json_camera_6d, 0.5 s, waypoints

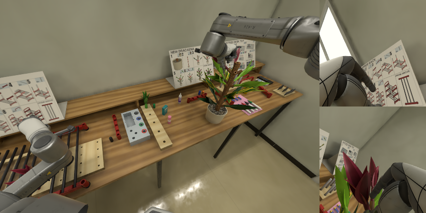R 364 -235 663, 45 50 74, 66 -75 10, 14, tips 15 29 134, 16 72 136, 7 47 78, -11 43 70. L -554 88 563, -55 17 82, 63 73 28, 14, tips 15 -29 134, 17 -72 135, 7 -47 80, -11 -44 71. Base. Camera 712, 0 -73 -69
{"right": {"position": [0.364, -0.235, 0.663], "rotation": [-0.606, -0.443, 0.661, 0.659, -0.745, 0.104], "gripper": 0.014, "thumb": [0.015, 0.029, 0.134], "index": [0.016, 0.072, 0.136], "middle": [0.007, 0.047, 0.078], "ring": [-0.011, 0.043, 0.070]}, "left": {"position": [-0.554, 0.088, 0.563], "rotation": [0.546, -0.666, 0.509, 0.629, 0.727, 0.275], "gripper": 0.014, "thumb": [0.015, -0.029, 0.134], "index": [0.017, -0.072, 0.135], "middle": [0.007, -0.047, 0.080], "ring": [-0.011, -0.044, 0.071]}, "base": [0.000, 0.000, 0.000]}

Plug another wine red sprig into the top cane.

{"right": {"position": [0.356, -0.228, 0.579], "rotation": [-0.680, -0.418, 0.603, 0.627, -0.757, 0.182], "gripper": 0.014, "thumb": [0.015, 0.029, 0.134], "index": [0.016, 0.072, 0.136], "middle": [0.007, 0.047, 0.079], "ring": [-0.011, 0.043, 0.070]}, "left": {"position": [-0.554, 0.088, 0.563], "rotation": [0.546, -0.665, 0.509, 0.629, 0.727, 0.276], "gripper": 0.014, "thumb": [0.015, -0.029, 0.134], "index": [0.017, -0.072, 0.135], "middle": [0.007, -0.047, 0.080], "ring": [-0.011, -0.043, 0.070]}, "base": [0.000, 0.000, 0.000]}
